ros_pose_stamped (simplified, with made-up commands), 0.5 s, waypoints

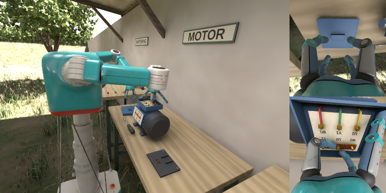R 463 -90 962, 0 1 -100, 62 78 1, 14, tips 0 -13 111, 95 0 110, 0 14 112, -96 0 108. L 383 214 895, 1 0 -100, 63 -78 1, 64, tips 0 38 123, 38 0 123, 0 -39 123, -38 0 123. Base. Camera 81 -885 1291, 35 88 -32, 93 -36 5
right_pose: {position: {x: 0.4627, y: -0.0897, z: 0.9623}, orientation: {x: -0.330, y: -0.944, z: -0.003, w: 0.000}}
right_gripper: {position: 0.0139}
right_thumb: {thumb_x: 0.0000, thumb_y: -0.0135, thumb_z: 0.1112}
right_index: {index_x: 0.0950, index_y: 0.0000, index_z: 0.1097}
right_middle: {middle_x: 0.0000, middle_y: 0.0138, middle_z: 0.1115}
right_ring: {ring_x: -0.0964, ring_y: 0.0000, ring_z: 0.1081}
left_pose: {position: {x: 0.3830, y: 0.2138, z: 0.8953}, orientation: {x: 0.943, y: 0.333, z: 0.004, w: 0.003}}
left_gripper: {position: 0.0636}
left_thumb: {thumb_x: 0.0000, thumb_y: 0.0385, thumb_z: 0.1234}
left_index: {index_x: 0.0383, index_y: 0.0000, index_z: 0.1232}
left_middle: {middle_x: 0.0000, middle_y: -0.0385, middle_z: 0.1232}
left_ring: {ring_x: -0.0383, ring_y: 0.0000, ring_z: 0.1231}
base: {forward: 0.0000, left: 0.0000, turn_left: 0.000}

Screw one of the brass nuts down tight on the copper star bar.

right_pose: {position: {x: 0.4619, y: -0.0895, z: 0.9628}, orientation: {x: -0.328, y: -0.945, z: -0.003, w: 0.000}}
right_gripper: {position: 0.0018}
right_thumb: {thumb_x: 0.0000, thumb_y: -0.0069, thumb_z: 0.1113}
right_index: {index_x: 0.0960, index_y: 0.0000, index_z: 0.1087}
right_middle: {middle_x: 0.0000, middle_y: 0.0073, middle_z: 0.1116}
right_ring: {ring_x: -0.0971, ring_y: 0.0000, ring_z: 0.1075}
left_pose: {position: {x: 0.3828, y: 0.2138, z: 0.8954}, orientation: {x: 0.943, y: 0.333, z: 0.004, w: 0.003}}
left_thumb: {thumb_x: 0.0000, thumb_y: 0.0383, thumb_z: 0.1236}
left_index: {index_x: 0.0389, index_y: 0.0000, index_z: 0.1235}
left_middle: {middle_x: 0.0000, middle_y: -0.0389, middle_z: 0.1236}
left_ring: {ring_x: -0.0389, ring_y: 0.0000, ring_z: 0.1235}
